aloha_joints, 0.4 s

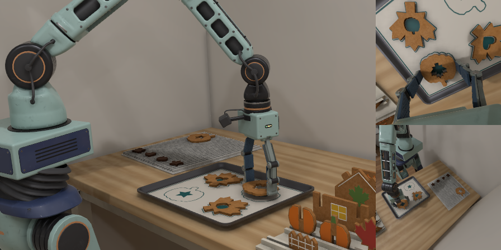R joints 44 49 -11 96 15 37 -35, 354 -410 875, 0 0 -100, 47 88 1, 94. Torso joints 428. Base. Camera -763 -1098 1335, 76 61 -23, 62 -79 -7
[0.761, 0.847, -0.195, 1.680, 0.255, 0.640, -0.613, 0.68, 0.428, 0.000, 0.000, 0.000]

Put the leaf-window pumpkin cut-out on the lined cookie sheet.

[0.763, 0.872, -0.189, 1.675, 0.259, 0.619, -0.614, 0.68, 0.428, 0.000, 0.000, 0.000]
